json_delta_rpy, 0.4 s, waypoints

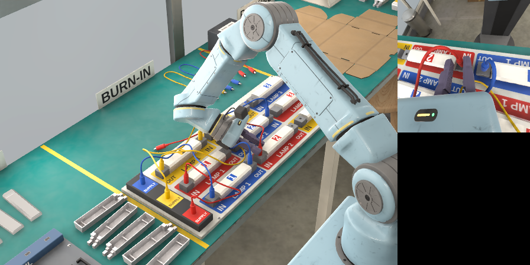R 441 -115 851, -84 -30 -45, -33 94 1, 20. Base. Camera -180 797 1750, 53 -59 -61, -77 -64 -4

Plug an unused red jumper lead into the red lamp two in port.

{"arm": {"position": {"x": 0.4, "y": -0.4, "z": 0.4}, "rotation": {"roll": 0.2, "pitch": -0.3, "yaw": 0.0}, "grip": 0.28}, "base": {"forward": 0.0, "left": -0.1, "turn_left": 0.0}}
